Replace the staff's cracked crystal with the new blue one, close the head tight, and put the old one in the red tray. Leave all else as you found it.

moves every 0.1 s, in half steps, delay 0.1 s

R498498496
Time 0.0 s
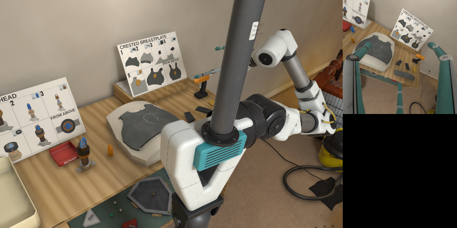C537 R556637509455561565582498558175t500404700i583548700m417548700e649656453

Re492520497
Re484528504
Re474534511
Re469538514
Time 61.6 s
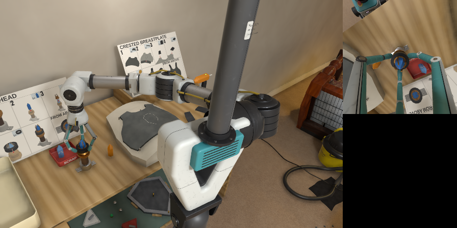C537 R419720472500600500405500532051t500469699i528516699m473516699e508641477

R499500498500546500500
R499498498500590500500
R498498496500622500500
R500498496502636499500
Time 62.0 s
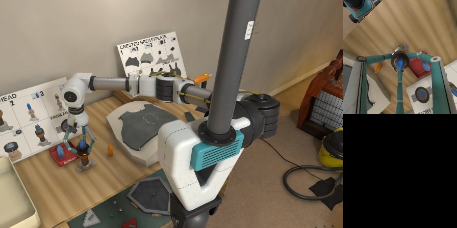C537 R419721472500600500414500552050t500469699i527516699m473516699e508642476

R501498497502640499500
R501498497500640500500
R501498497501640502500
R501498497501640502500e501514497
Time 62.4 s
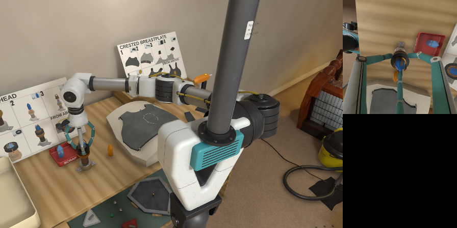C537 R419721472500600500477500597050t500469699i528516699m473516699e508642476

R501498497502640499500
R501498497500640500500
R501498497500640500500
R501498497500640500500
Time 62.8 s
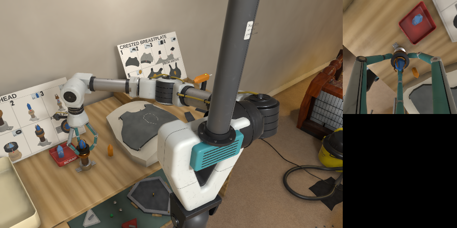C537 R419721472500600500555500583050t500469699i528516699m473517699e509644476

R501498497502642499500e497516490
R501498497502642499500
R500498496502642499500
R501498497501640502500
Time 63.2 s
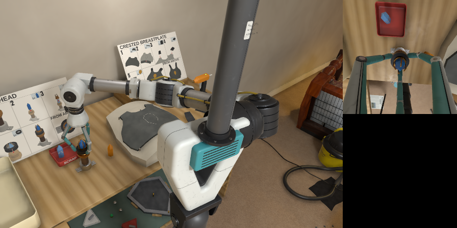C537 R419721472500600500599500516050t500469699i528516699m473516699e509647475

R501498497501640502500
R500498496500640500500
R500498496500640500500
R500498496500640500500
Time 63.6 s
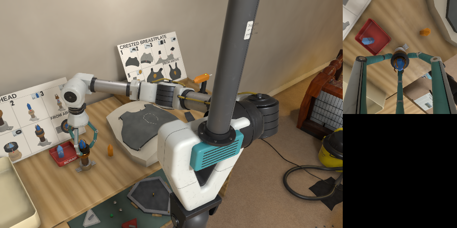C537 R419721472499600500579500439050t500469699i528515699m473516699e509649474

R500498496500640500500i480493495e496518488
R500498496500640500500
R500498496500640500500
R500498496502640499500
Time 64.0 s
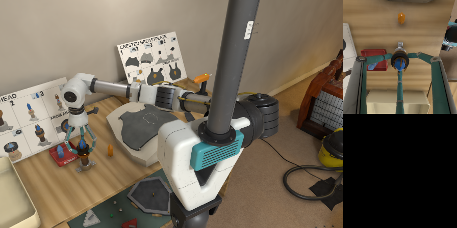C537 R419721473500600499510500400050t500469699i527516699m473516699e509651473

R500498496502642499500
R498498496500642500500
R498498496500640500500
R498498496500632500500e497518486
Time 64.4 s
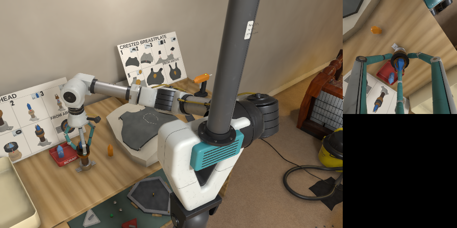C537 R419721472500600500433500425050t500469699i527516699m473516699e509654472

R498498496500594500500
R498498496500552500500
hold
hold
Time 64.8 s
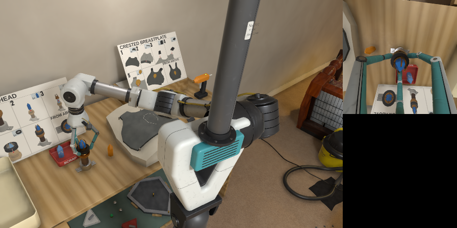C537 R419722472500600499403500476050t500469699i527516699m472516699e509656470

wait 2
Rt500506499i491496498m509495498
Rt500499500i500500501m500500501
R498498496502498499500i501501500m499500500
R501498497500490500500t500499500i501501500m499501500
R501498497500454500500t500499500i501501500m499501500
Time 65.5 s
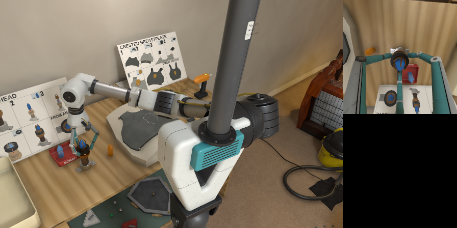C537 R419721472500600500402500478054t500467699i529516700m471516700e508656470

R501498497500412500500t500498500i502501500m498502500
R499498498500380500500t500498500
R499500498500368500500i502501500
R499498498500364500500t500499500
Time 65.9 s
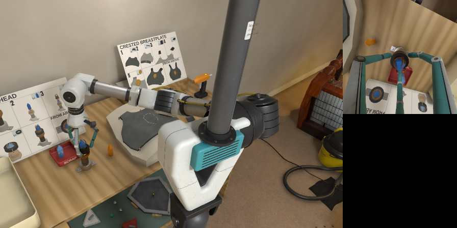C537 R419721472500600500419500441058t500465699i530518700m469518700e509655471

R501498497500362500500
R501498497500362500500
R501498497500362500500e496488505
R501498497500364500500
